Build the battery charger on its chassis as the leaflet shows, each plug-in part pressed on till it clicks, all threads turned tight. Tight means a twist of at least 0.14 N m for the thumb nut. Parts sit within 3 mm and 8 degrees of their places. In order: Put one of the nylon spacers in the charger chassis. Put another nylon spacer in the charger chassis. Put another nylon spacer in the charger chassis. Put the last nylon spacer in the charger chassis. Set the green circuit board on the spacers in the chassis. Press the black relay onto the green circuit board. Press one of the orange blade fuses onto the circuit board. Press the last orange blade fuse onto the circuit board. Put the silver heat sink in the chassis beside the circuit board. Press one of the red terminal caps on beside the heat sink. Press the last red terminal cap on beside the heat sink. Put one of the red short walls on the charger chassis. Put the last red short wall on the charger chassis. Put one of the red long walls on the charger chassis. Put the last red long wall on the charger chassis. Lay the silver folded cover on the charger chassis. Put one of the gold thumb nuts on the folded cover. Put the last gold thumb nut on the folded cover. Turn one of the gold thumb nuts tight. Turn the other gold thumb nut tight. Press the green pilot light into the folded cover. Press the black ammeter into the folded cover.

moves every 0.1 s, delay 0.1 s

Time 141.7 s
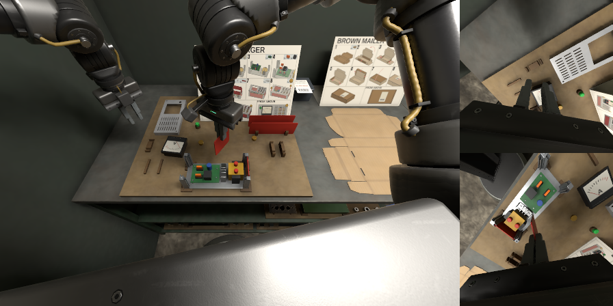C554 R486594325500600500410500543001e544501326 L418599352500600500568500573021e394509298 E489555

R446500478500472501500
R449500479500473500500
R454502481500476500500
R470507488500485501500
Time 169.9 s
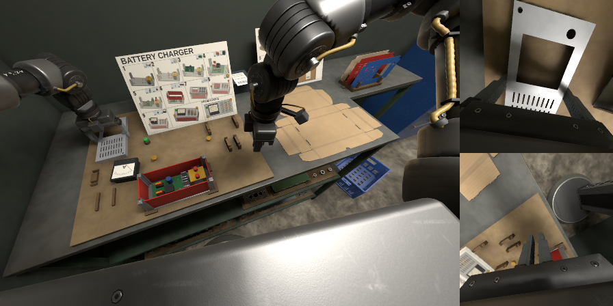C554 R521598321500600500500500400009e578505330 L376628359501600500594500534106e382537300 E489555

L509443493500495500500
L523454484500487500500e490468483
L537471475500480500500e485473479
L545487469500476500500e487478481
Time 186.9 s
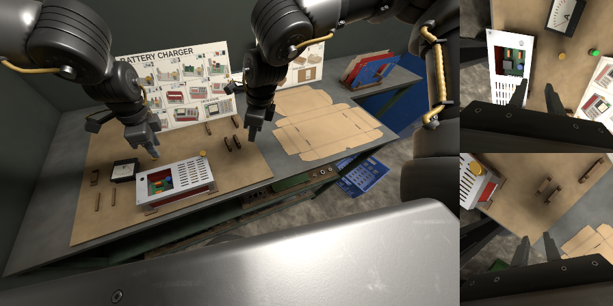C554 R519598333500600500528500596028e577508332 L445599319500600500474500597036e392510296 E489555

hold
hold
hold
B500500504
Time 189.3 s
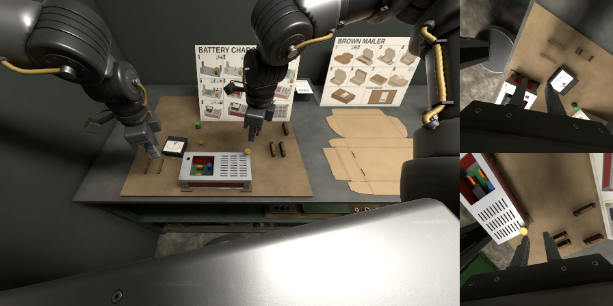C554 R519598334500600500528500596028e577509332 L446600321500600500474500597036e393511298 E489555

L531526539
L534527543
L535528544
L534528543
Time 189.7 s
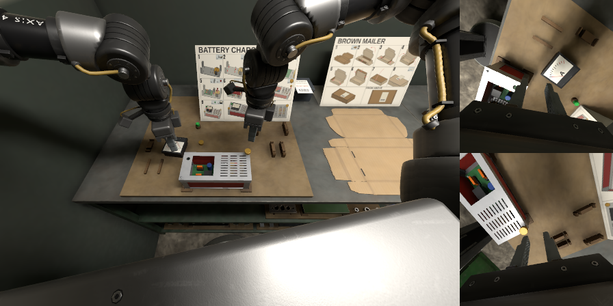C554 R519598334500600500528500596028e577508332 L459610337500600499474501597036e409520309 E489555

L532527540e547521518
L528527537
L520523526
L510518512
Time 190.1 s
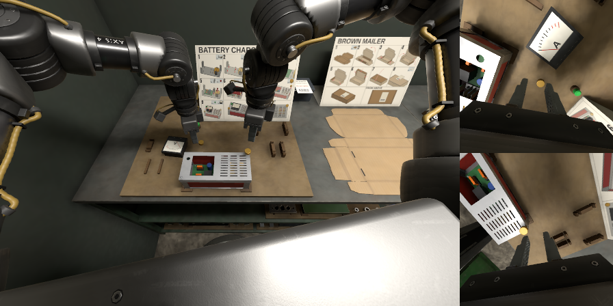C554 R519598334500600500528500596028e577508332 L470621351500600499474501597036e426528315 E489555

L502510503
hold
hold
L501500500
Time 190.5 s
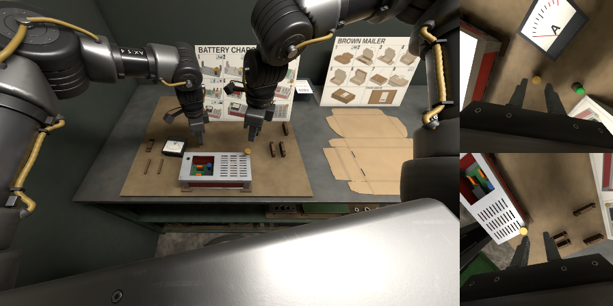C554 R519598334500600500528500596028e577508332 L470624352500600500474500597036e427530316 E489555

hold
hold
hold
hold
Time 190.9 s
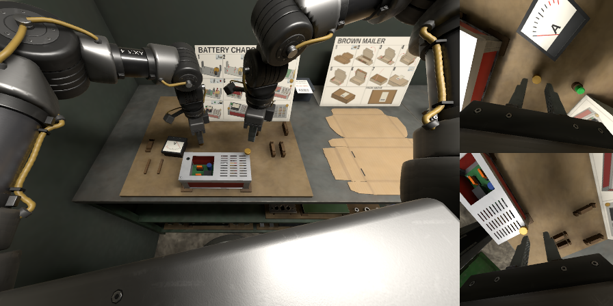C554 R519598334500600500528500596028e577508332 L471624352500600500474500597036e427530315 E489555

hold
hold
hold
L499511500
L499521501
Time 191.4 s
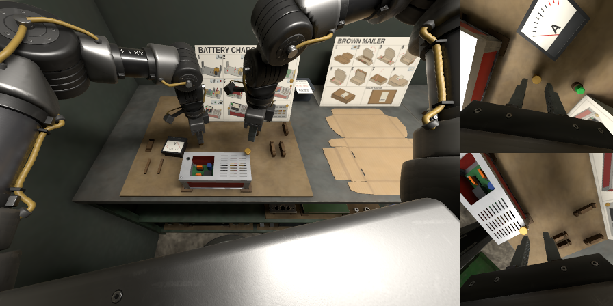C554 R519598334500600500528500596028e577509332 L470625352500600500474500597036e427531316 E489555

L499522500
L499516500
L500508500
L500503500
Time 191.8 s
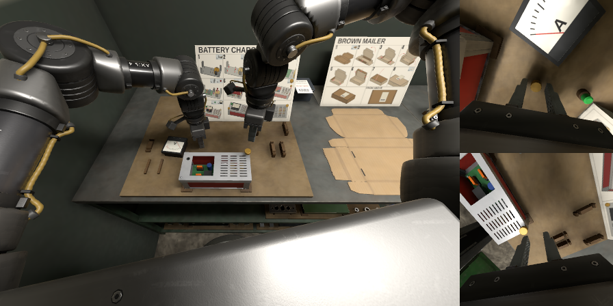C554 R519598334500600500528500596028e577508332 L470632352500600500474500597036e427536317 E489555

hold
L500500499500500500464
hold
hold
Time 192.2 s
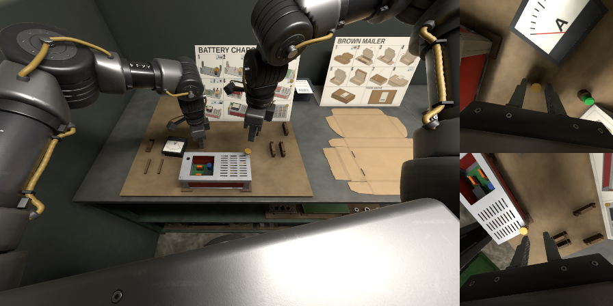C554 R519598334500600500528500596028e577508332 L470632352500600500474500597023e427536317 E489555

hold
L500497500
L500482500
L500464500
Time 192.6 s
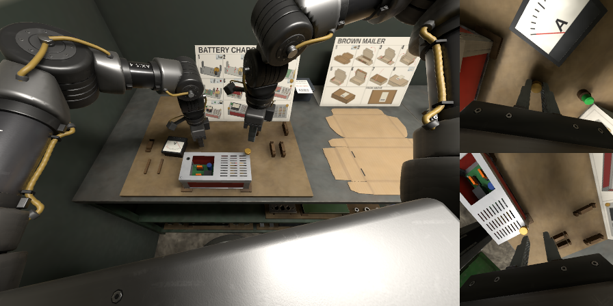C554 R519598334500600500528500596028e577508332 L470630352500600500474500597020e427535316 E489555

L500451500e499465492
L500447498500499500500e499462490
L498449489500497500500
L496455477500493500500e486464485
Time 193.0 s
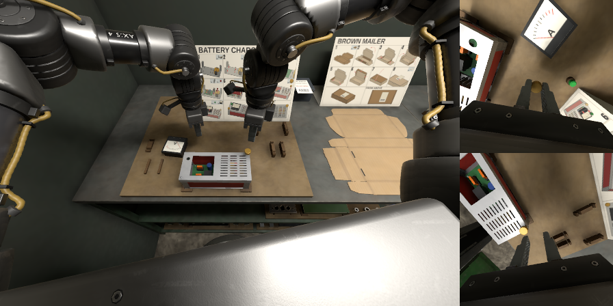C554 R519598334500600500528500596028e577509332 L470607350500600501472499596020e425521313 E489555

L493472463499489500500e479470485
L491486452499485500500e473481487
L490496446499483500500e470492490
L491499444499483500500e472497491
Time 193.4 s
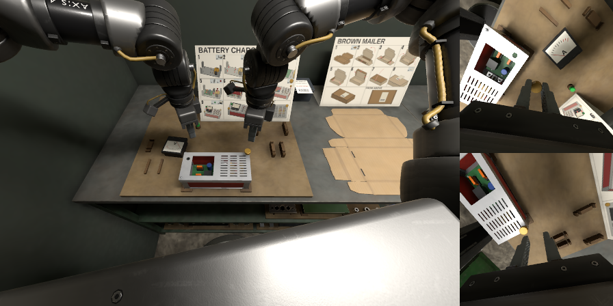C554 R519598334500600500528500596028e577509332 L467601334500600501455499589020e415512307 E489555

L491500444499483500500e475498492
L491501445499483500500e479498493
L492502449499484500500e484498494
L492504453499486500500e489499496
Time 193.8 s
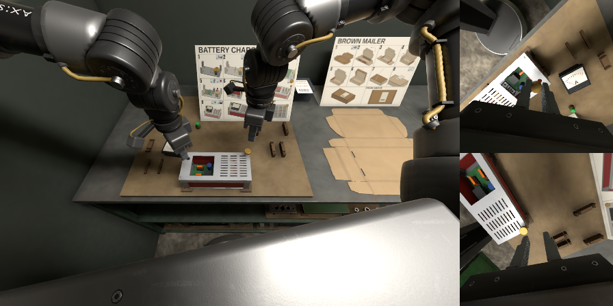C554 R519598334500600500528500596028e577508332 L463602310500600501434499575020e407511304 E489555

L495508469499490500500e495503500
L498511486
L500509496
hold
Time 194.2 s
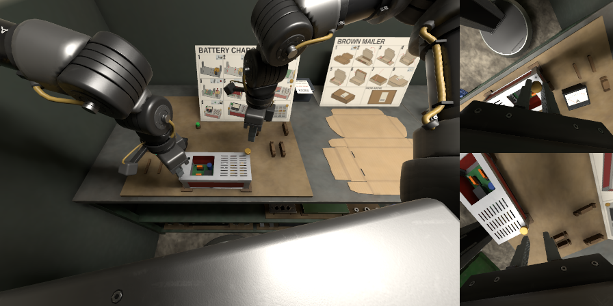C554 R519598334500600500528500596028e577509332 L462605304500600500429500571020e406512304 E489555

hold
hold
hold
hold
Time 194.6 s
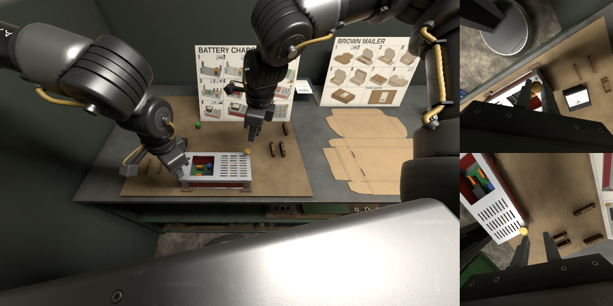C554 R519598334500600500528500596028e577509332 L462605304500600500430500571020e406513305 E489555

hold
hold
L500500500
L500501500500500500504
L500505500
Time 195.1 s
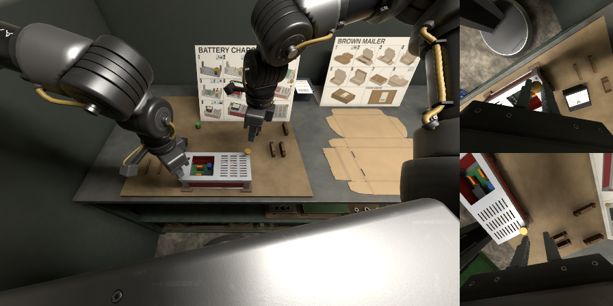C554 R519598334500600500528500596028e577509332 L462605304500600500430500571020e406513305 E489555

L501511500
L501513500
L501512500
L500509500
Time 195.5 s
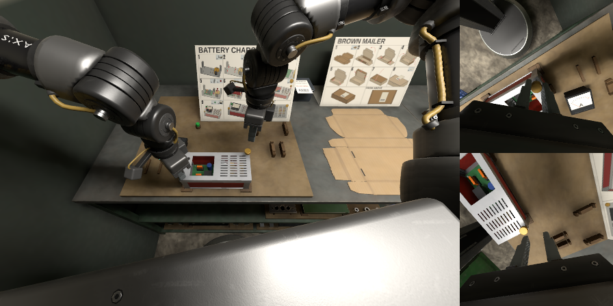C554 R519598334500600500528500596028e577509332 L462610304500600500430500571020e407517307 E489555

L500506500501503499500
L500503500500521499500
L500502500500544500500
L500502500500558500500e501500500
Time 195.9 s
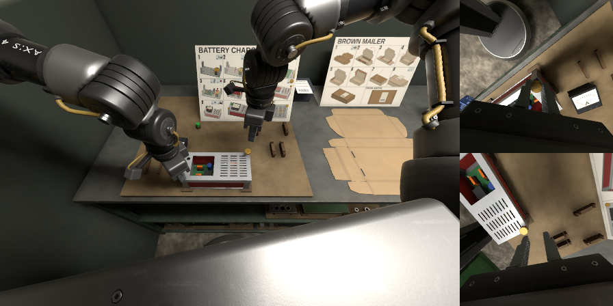C554 R519598334500600500528500596028e577509332 L462611304500600500452500588020e406518307 E489555

L500502500500562500500
L500502500500562500500
L500502500500562500500
L500502500500561500500e502499500
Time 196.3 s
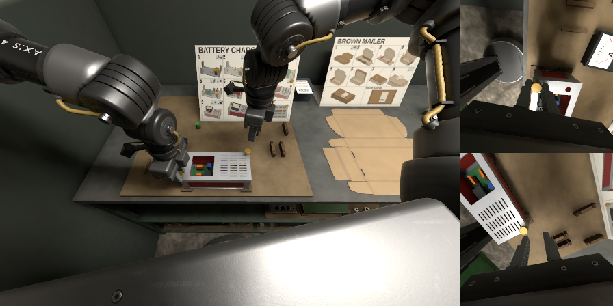C554 R519598334500600500528500596028e577509332 L462611304500600500535500594020e406518307 E489555

L500502500500561500500
L500502500500563500500
L500502500500563500500
L500502500500563500500e501500501
